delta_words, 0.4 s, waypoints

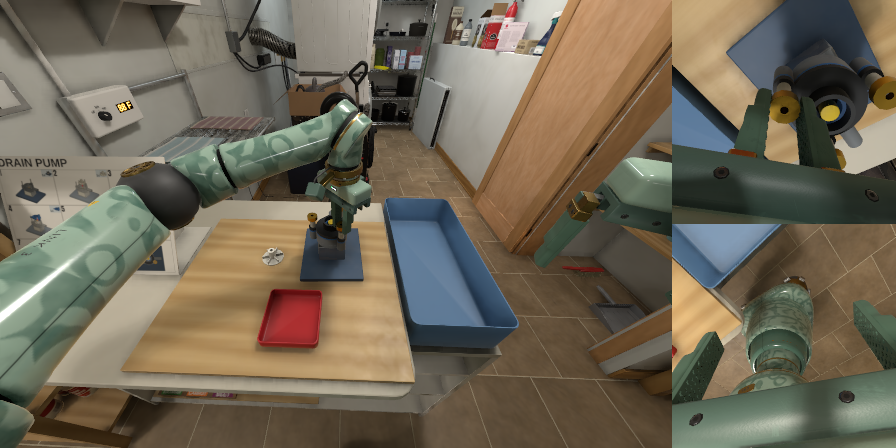R 310 209 155, 0 100 0, 88 0 -47, 110. L 13 335 386, -1 100 1, -65 -1 76, 22. Camera 493, 0 65 76, 100 0 0

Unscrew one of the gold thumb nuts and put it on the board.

R right 0 L up 19 near 1 cw 1 close 5
